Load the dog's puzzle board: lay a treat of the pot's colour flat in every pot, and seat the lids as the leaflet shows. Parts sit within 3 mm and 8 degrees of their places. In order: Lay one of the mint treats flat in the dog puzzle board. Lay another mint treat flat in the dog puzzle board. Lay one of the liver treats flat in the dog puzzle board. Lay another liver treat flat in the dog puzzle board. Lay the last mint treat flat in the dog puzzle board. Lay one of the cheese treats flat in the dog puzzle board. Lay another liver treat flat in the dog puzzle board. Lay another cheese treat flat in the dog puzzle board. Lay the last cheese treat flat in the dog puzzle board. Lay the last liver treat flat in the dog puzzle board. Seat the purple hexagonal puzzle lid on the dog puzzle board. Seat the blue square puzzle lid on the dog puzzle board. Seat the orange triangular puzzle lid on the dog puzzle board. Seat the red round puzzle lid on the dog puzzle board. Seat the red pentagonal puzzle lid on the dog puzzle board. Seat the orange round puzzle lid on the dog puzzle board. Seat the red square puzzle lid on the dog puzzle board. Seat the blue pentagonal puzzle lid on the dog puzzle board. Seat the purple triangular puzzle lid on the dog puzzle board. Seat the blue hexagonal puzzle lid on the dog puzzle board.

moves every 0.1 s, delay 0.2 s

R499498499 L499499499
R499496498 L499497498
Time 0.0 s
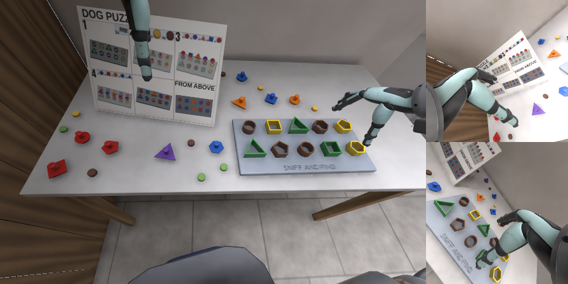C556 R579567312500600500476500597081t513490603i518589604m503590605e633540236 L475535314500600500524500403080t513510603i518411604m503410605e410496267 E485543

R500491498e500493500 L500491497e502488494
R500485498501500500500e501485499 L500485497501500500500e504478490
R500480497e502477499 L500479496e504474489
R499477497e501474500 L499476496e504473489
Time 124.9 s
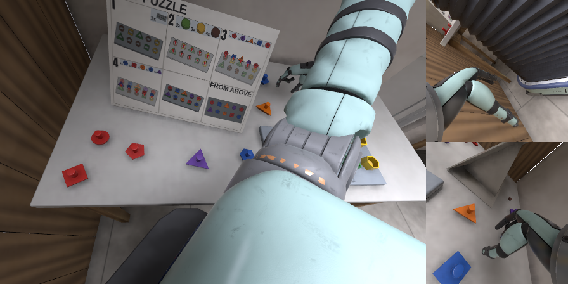C559 R590599375500600500404500529030t513510604i513569605m506536562e569511336 L458654158500600500503500400080t513510603i518411604m503410605e498557108 E445552

hold
hold
R500499499 B498499502
B491494508
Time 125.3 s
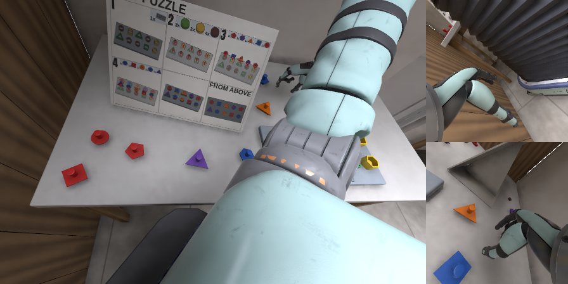C559 R590599375500600500404500529030t513510604i513569605m506536562e568511337 L458654158500600500503500400080t513510603i518411604m503410605e497558109 E445552

B480487516
B469480524
B460474530
B454469535
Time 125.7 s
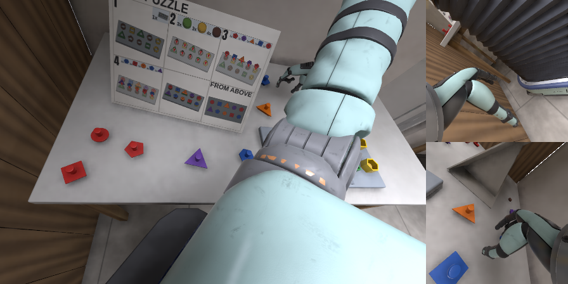C559 R591599375501600500404501529030t513510604i513569605m506536562e572511337 L459655158500600500503500400080t513510603i518411604m503410605e503557108 E445552

B450467539
B449466540
B451467539
B455469536
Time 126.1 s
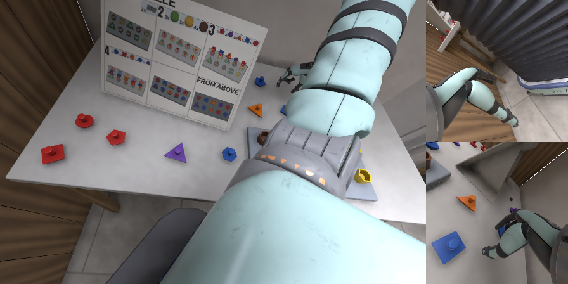C559 R590599375500600500404500529030t513510604i513569605m506536562e570511337 L458655158500600500503500400080t513510603i518411604m503410605e502558108 E445552

B461474531
B469480524
B479487516
B491494507
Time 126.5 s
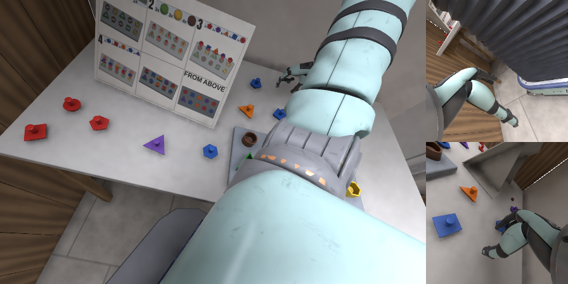C559 R589600375500600500404500529030t513510604i513569605m506536562e567511337 L457654158499600500503500400080t513510603i518411604m503410605e498558108 E445552

hold
hold
hold
hold
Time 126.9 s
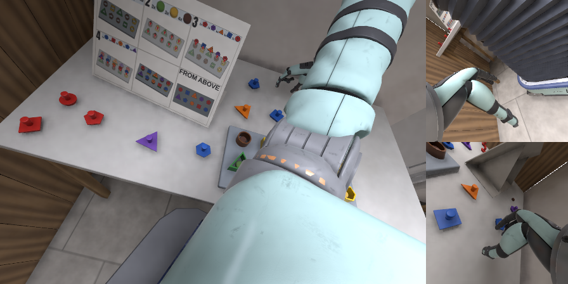C559 R589599375500600500404500529030t513510604i513569605m506536562e568511337 L457655158500600500503500400080t513510603i518411604m503410605e497558109 E445552

hold
hold
hold
R498498512500499500500
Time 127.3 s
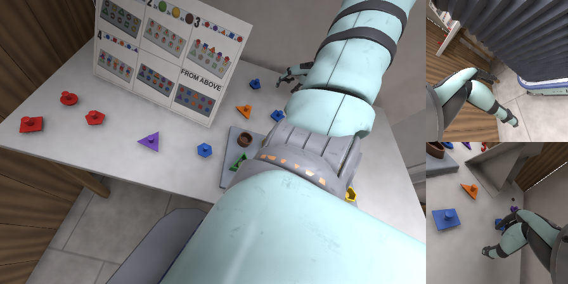C559 R590600375500600500404500529030t513510604i513569605m506536562e568511337 L458655158500600500503500400080t513510603i518411604m503410605e497558109 E445552

R495498525500498500500
R487500534500497500500
R478502538501497500500
R469502537501497500500
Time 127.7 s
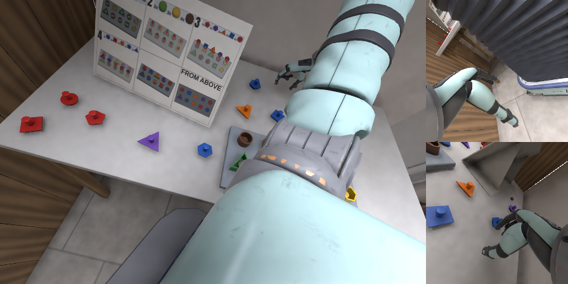C559 R588600382500600499404500527030t513510604i513569605m506536562e571515337 L458655158500600500503500400080t513510603i518411604m503410605e497558109 E445552

R462500532501498500500
R458498526501498500500
R455496522501497500500
R453494517501497500500
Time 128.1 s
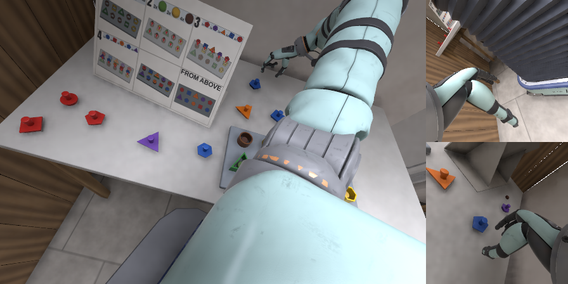C559 R574601398500600499403500522030t513510604i513569605m506536562e573521338 L458655158500600500503500400080t513510603i518411604m503410605e497558108 E445552

R452492513501498500500
R452491509501498500500
R451490506501497501500
R451489503500497501500
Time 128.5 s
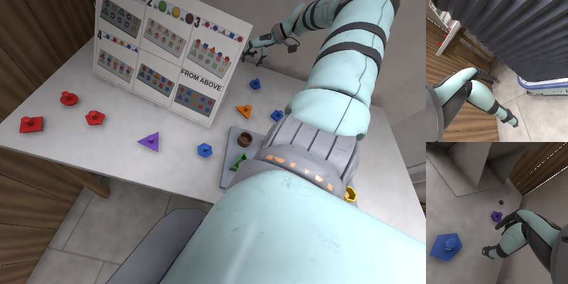C559 R553599405501600499402501519030t513510604i513569605m506536562e572523340 L458655158500600500503500400080t513510603i518411604m503410605e497558108 E445552

R451490501500497501500
R451490499501497501500
R451492498501497500500
R452499498500497500500
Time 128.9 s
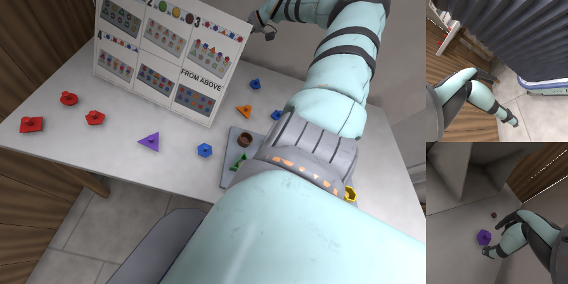C559 R532596407500600500401500514030t513510604i513569605m506536562e572528341 L458655158500600500503500400080t513510603i518411604m503410605e497558108 E445552

R455507500500497501500
R465515505501498501500
R476520507501498500500
R486516505
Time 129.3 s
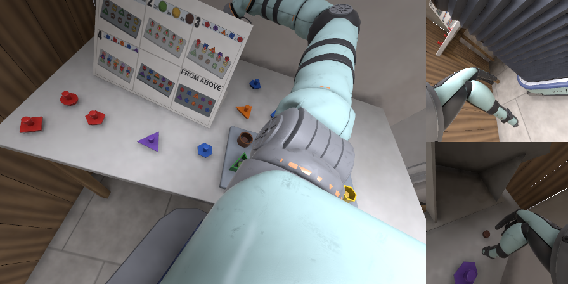C559 R511597407500600499400500509030t513510604i513569605m506536562e567540346 L458655158500600500503500400080t513510603i518411604m503410605e497558108 E445552

R494509503
R499502501
hold
hold
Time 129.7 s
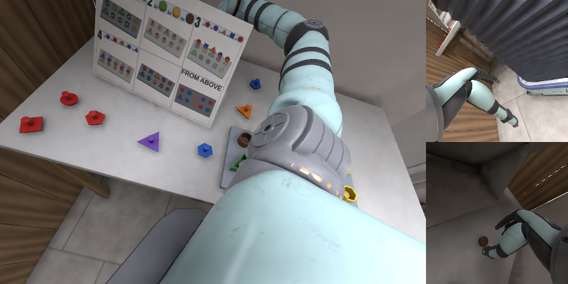C559 R506604410500600500400500508030t513510604i513569605m506536562e562546348 L458654158500600500503500400080t513510603i518411604m503410605e498558108 E445552

hold
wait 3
R502498498
R503498498
hold
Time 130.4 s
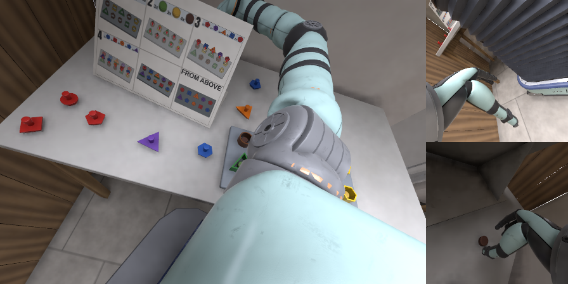C559 R506604410500600500400500508030t513510604i513569605m506536562e563546348 L458655158500600500503500400080t513510603i518411604m503410605e497558108 E445552

hold
R500501499t500501500
R499512499t500507500i500494500
R498522499t500512500i500488500
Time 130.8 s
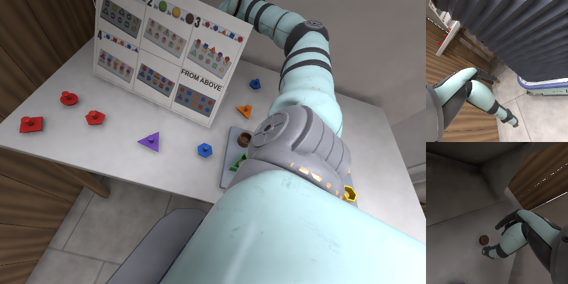C559 R506604410500600500400500508030t513510604i513569605m506536562e563546348 L458655158500600500503500400080t513510603i518411604m503410605e497558108 E445552

R499520500t500512500i500488500
R500512500t500511500i500488500
R500504499t500510500i501489500
R500500498t500507500i500496500
